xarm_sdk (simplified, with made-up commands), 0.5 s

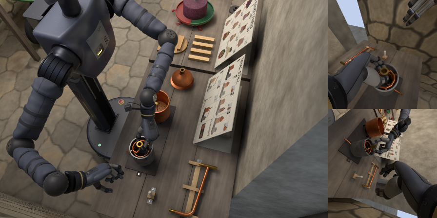R 388 -498 280, 58 -11 -81, 19 98 0, 44, tips 15 17 124, 24 77 125, 7 77 125, -10 40 66, -21 39 60. L 393 -293 174, -34 -42 -84, -78 63 0, 22, tips 16 -28 124, 24 -65 125, 6 -65 125, -10 -43 56, -22 -42 51. Base. Camera 680 -607 1217, -21 43 -88, 94 34 -6
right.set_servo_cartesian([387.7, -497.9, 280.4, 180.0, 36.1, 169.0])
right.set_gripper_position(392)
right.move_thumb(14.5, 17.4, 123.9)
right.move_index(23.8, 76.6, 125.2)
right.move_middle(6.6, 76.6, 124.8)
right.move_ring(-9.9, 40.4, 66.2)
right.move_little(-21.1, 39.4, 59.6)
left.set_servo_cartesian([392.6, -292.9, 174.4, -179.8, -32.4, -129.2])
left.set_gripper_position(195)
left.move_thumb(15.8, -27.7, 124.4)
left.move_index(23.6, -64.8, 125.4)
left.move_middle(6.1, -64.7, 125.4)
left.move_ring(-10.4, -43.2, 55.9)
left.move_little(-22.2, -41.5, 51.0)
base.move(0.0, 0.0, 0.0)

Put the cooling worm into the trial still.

right.set_servo_cartesian([388.1, -498.2, 280.0, 179.9, 36.1, 169.0])
right.move_thumb(14.6, 17.2, 123.9)
right.move_ring(-9.9, 40.4, 65.6)
right.move_little(-20.8, 39.4, 59.7)
left.set_servo_cartesian([393.1, -292.4, 173.1, -180.0, -32.0, -129.1])
left.set_gripper_position(367)
left.move_thumb(15.0, -18.0, 124.4)
left.move_index(23.2, -74.7, 125.5)
left.move_middle(6.2, -75.1, 125.4)
left.move_ring(-10.4, -41.7, 58.9)
left.move_little(-21.7, -40.5, 54.5)
base.move(0.1, 0.0, 0.0)
